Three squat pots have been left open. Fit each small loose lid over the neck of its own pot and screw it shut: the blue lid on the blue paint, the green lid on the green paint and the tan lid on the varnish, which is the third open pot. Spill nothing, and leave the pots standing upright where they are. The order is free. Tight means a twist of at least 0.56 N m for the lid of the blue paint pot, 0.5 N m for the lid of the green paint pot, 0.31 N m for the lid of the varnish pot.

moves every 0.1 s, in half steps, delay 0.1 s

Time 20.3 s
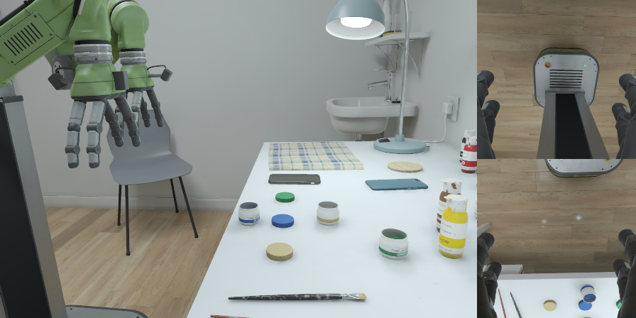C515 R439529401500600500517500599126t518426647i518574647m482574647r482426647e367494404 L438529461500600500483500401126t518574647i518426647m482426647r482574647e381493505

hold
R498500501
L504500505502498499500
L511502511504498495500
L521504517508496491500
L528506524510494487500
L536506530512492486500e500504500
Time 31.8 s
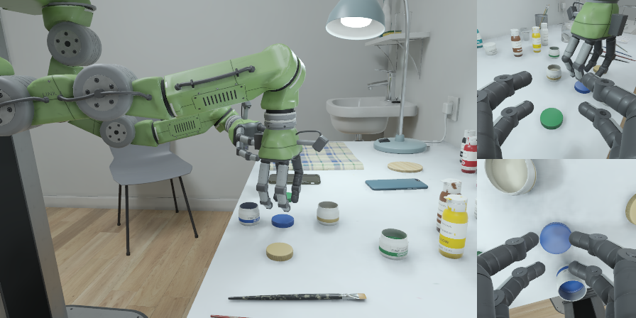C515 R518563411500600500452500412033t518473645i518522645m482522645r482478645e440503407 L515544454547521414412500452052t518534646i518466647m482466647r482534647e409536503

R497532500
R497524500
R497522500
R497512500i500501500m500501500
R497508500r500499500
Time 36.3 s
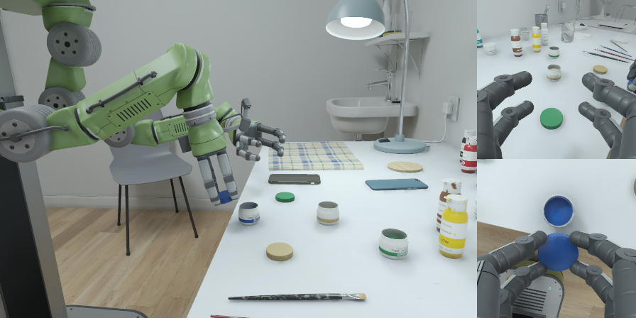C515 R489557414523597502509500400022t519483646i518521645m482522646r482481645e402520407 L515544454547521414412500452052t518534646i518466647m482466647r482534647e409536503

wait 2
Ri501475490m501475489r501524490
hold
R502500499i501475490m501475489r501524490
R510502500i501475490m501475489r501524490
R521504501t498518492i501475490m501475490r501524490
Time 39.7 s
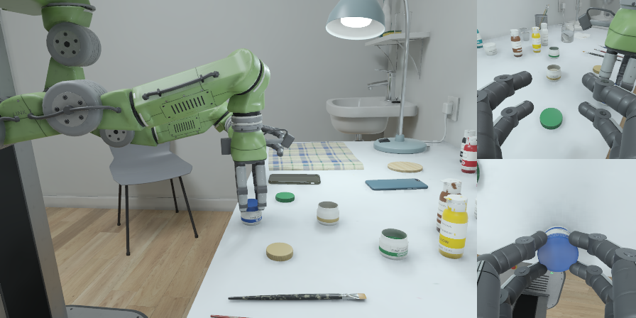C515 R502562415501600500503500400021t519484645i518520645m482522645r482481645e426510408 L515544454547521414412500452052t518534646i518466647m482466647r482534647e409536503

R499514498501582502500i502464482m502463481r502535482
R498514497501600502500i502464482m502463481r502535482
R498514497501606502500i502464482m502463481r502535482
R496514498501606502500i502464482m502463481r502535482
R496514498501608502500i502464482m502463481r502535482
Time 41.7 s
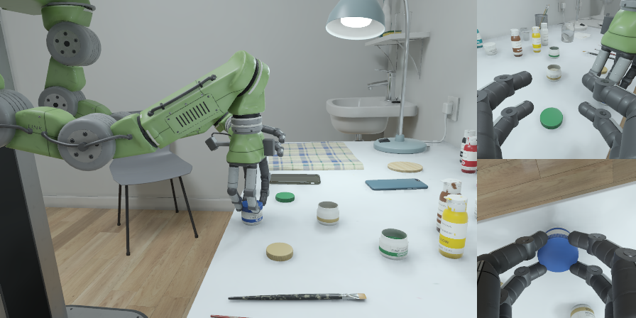C515 R502563414501600500546499589020t519484645i518520645m482522645r482481645e429526408 L515544454547521414412500452052t518534646i518466647m482466647r482534647e409535503

R496514501500608503500i503465483m503463481r503536482
R496516501500600503500i503465483m503463481r503536482e500512500
R494516499500578500500i503465482m503463480r503535481e497510500
R494512499500554500500t499518492i502476490m502474489r502525489e496506498
R496506498501528502500t500504499i500494499m500493499r500506499e497498500 Le500500500
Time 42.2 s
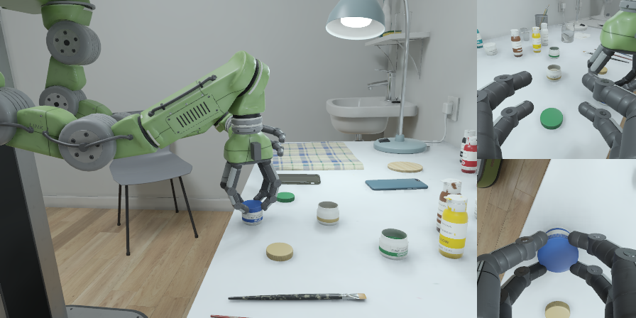C515 R502563415501600500596499527020t519484645i518520645m482522645r482481645e429526409 L515544454547521414412500452052t518534646i518466647m482466647r482534647e409536503

R498502497t500499500i500501500m500500501r500499500
R498502497t500499500i500501500m500501500r500499500
Rt500499500i500501500m500501500r500499500
Rt500499499i500501500m500502499r500499500
Rt500497500i500502500m500503500r500498500
Ri500503500r500498500
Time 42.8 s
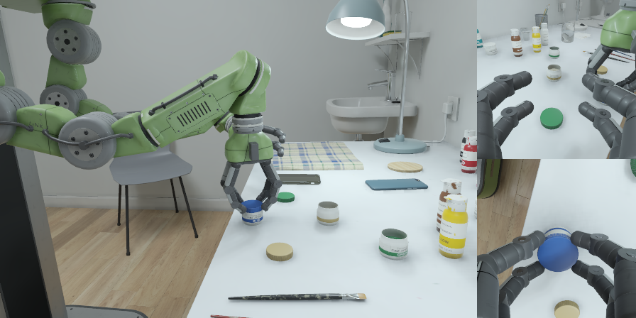C515 R502563415500600501598500519026t520481646i518523645m482525646r482478646e429525408 L515544454547521414412500452052t518534646i518466647m482466647r482534647e409536503

Rt499498500m500502500r500498500
hold
Rt499502501i500499502m500498501r500502501
Ri500498501m500497501r500503501
hold
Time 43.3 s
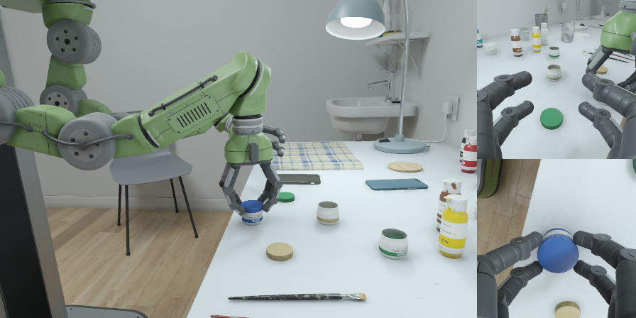C515 R502563414500600501598500519030t519479646i518525646m482526646r482477646e429525408 L515544454547521414412500452052t518534646i518466647m482466647r482534647e409536503

Rt500499500i500495500m500499500r500505500
Ri500500501m500501500r500502500
Rt500509497i500489497m500488497r500512496
Rt500520492i500473489m500472489r500527488
Rt500526488i500465482m500464483r500535481
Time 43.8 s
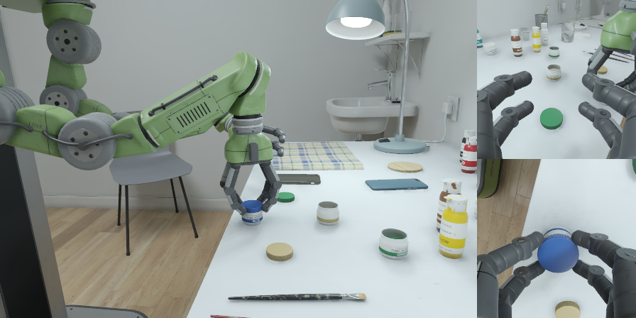C515 R502563414500600501598500519025t519481646i518523647m482524646r482480646e429525408 L515544454547521414412500452052t518534646i518466647m482466647r482534647e409536503

Ri500465483m500465483r500535482
Ri500466483r500535481
Ri500466483m500465483r500536481
Rt499522489i500465482m500464482r500536480
Rt499523489r500537480
R497494500t499523488i500464481m500463481r500538479
R497482500t499524488m500462480r500538478
R500466500500492500500
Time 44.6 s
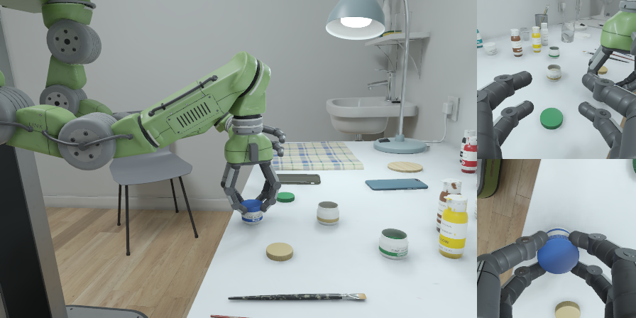C515 R502563414500600501598500519020t519485645i518520645m482522645r482481645e429525408 L515544454547521414412500452052t518534646i518466647m482466647r482534647e409536503

R506452501500468500500
R508444501500444500500 L495500494
R510442500499426498500 L487504477500504500500
R513442500500418500500 L477510457500510500500
R513444500500416500500 L468514439500516500500
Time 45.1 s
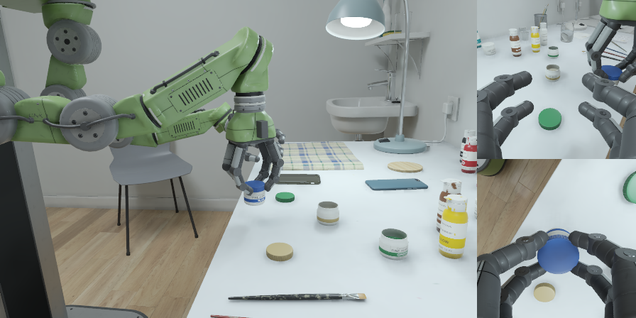C515 R504552415500600500585500552020t520485645i518521645m482522645r482481645e432515409 L514545453546521414412500453052t518534646i518466647m482466647r482534647e408536502

R513446497500420500500 L464516427500518500500
R509458498500438500500 L464516420500518500500
R506470501500458500500 L468516419500516500500
R500486500499480498500 L484510417500512500500
L496506420500508500500
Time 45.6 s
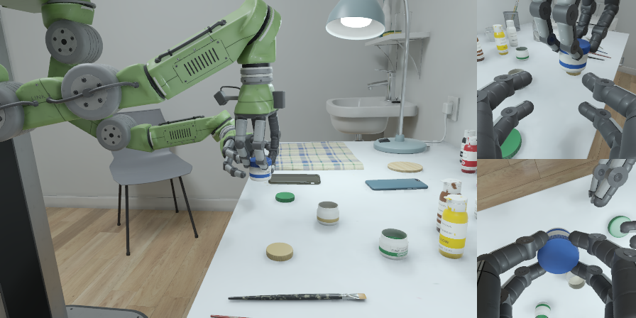C515 R507540415499600500540500592020t520485645i518521645m482522645r482481645e435502409 L506549434533521408406500466052t518534646i518466647m482466647r482534647e408537499

R497500500500500500500 L504502436
L506498455502502499500t500497500i500503500m500503500r500497500
L507498470t500493499i500510498m500511498r500490498
L504498479t500499500i500501500m500501500r500499500
L501498489t500496500i500504500m500504500r500496500
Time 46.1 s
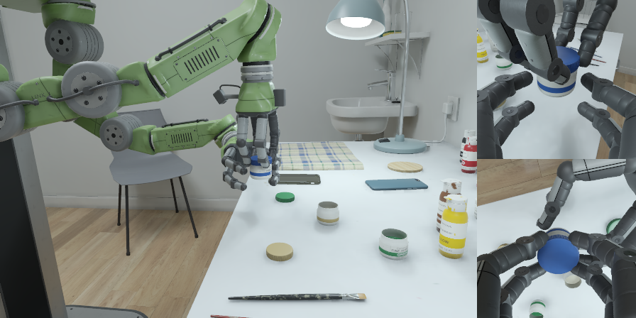C515 R508540415500600500537500593020t520485645i518521645m482522645r482481645e435502409 L507550418529521407405500470047t518531646i518469646m482469646r482531646e413537495

Lt500496501i500503501m500503501r500497501
Lt500496500
Lt500495500i500505500m500505500r500495500
Lt500499500i500499500m500505500r500495500
Li500499500m500505500r500495500
